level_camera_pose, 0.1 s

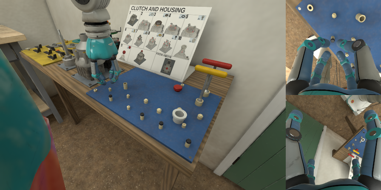R 394 -213 -61, 0 100 0, -68 0 73, 126, tips 0 -73 123, 72 0 123, 0 72 123, -72 0 123. L -113 201 348, 0 100 1, 45 -1 89, 22, tips 0 18 123, 18 0 123, 0 -17 123, -17 0 123. Base. Head 47 37. Camera 1089, 0 61 79, 100 0 0
R598447235500600500432500573126t500500500i500500500m500500500r500500500 L472550337500600501545499589022t500500500i500500500m500500500r500500500 B500500500 E500500

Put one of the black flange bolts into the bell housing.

L472552335499600501545499589021t500501500
